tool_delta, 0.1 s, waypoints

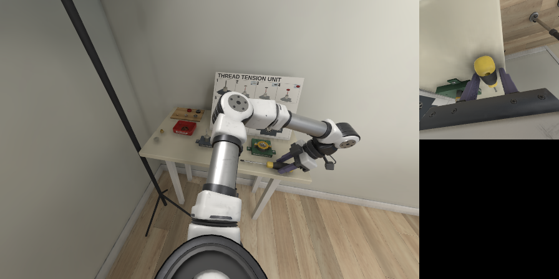R 296 477 363, -51 85 13, -25 0 -97, 44. Base. Head 1 42. Camera 496, 0 67 74, 100 0 0

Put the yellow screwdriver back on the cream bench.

R498500497500500500500 B500500500 E499500
